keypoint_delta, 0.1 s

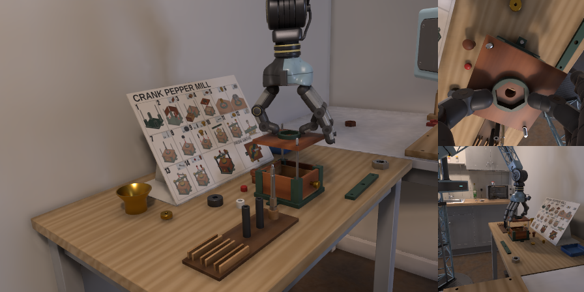R 156 232 888, 2 100 -1, 95 -2 -32, 46, tips 0 -36 159, 30 95 176, 0 33 161, -30 95 176. Base. Camera 1212, -2 28 96, 100 6 0

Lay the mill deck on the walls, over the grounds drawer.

R500530500513500495486501505t500510496i500500500m500484493r500500500 B500500500
